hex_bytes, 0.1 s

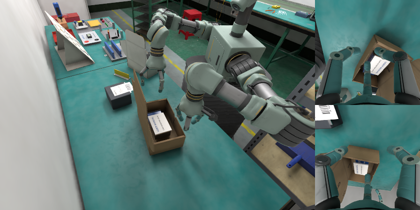R 0 513 631, -4 97 -23, 100 2 -8, 103, tips 0 -60 147, 52 30 147, -51 30 147. L 136 525 402, 0 100 0, -28 0 -96, 40, tips 0 28 147, 24 -14 147, -24 -14 146. Base. Camera 655, 2 72 69, 100 -3 0

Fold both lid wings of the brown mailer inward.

7E28047F580E79F80E4C680083B8007D77EC80082B7E58017FD83B7F88097B9856B87800800800800800800800800800800800800
